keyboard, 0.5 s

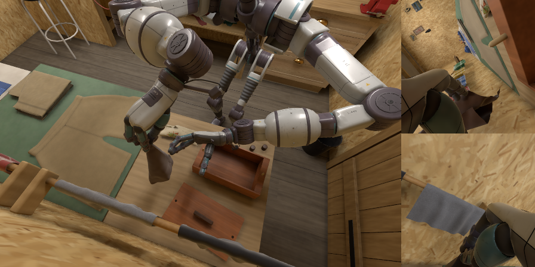R -136 460 222, -25 94 -23, -68 -34 -65, 0, tips 22 50 153, 31 64 155, 5 58 153. L -36 681 256, -58 5 -81, 81 0 -58, 119, tips 21 13 152, 30 -130 154, 5 -130 155. Camera 1690, 2 88 48, 100 -2 0

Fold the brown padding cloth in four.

R> r64 L> d18 r32 w1 k10 q1 j7
